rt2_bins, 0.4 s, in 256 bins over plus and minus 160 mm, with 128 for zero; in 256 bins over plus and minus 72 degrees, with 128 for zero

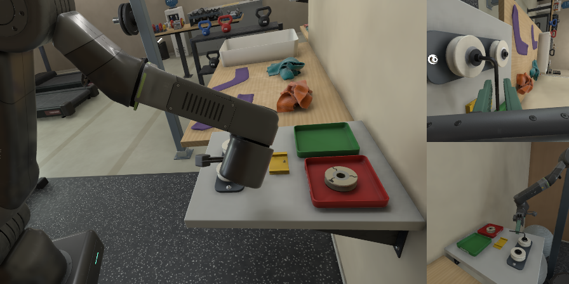R 607 117 85, 18 85 -50, 10 49 87, 18. Camera 495 -420 467, 7 85 -52, 96 -19 -19

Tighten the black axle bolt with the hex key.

0 125 115 140 121 129 128 255
